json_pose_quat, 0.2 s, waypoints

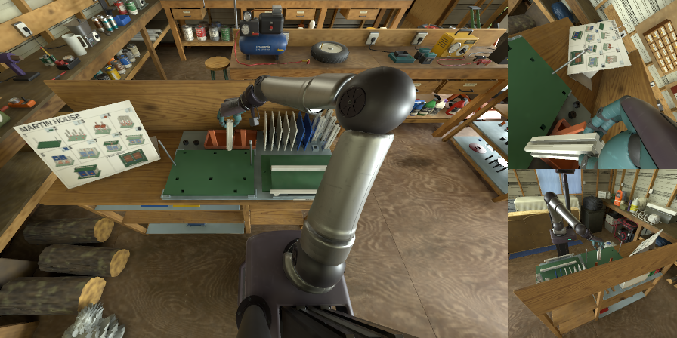R 573 257 234, 28 13 -95, 0 99 14, 20, tips 15 29 124, 23 64 126, 6 64 125, -10 43 56, -22 42 51. Base. Head 0 56. Camera 13 154 723, 56 0 -83, 0 -100 0
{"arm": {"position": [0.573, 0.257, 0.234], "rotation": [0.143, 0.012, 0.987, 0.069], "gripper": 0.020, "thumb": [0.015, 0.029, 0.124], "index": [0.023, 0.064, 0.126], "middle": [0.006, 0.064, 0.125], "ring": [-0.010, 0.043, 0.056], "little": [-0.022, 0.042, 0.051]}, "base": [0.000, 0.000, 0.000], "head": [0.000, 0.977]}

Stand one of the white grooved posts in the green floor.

{"arm": {"position": [0.584, 0.326, 0.226], "rotation": [0.136, 0.014, 0.987, 0.080], "gripper": 0.005, "thumb": [0.017, 0.049, 0.118], "index": [0.022, 0.053, 0.122], "middle": [0.006, 0.055, 0.121]}}
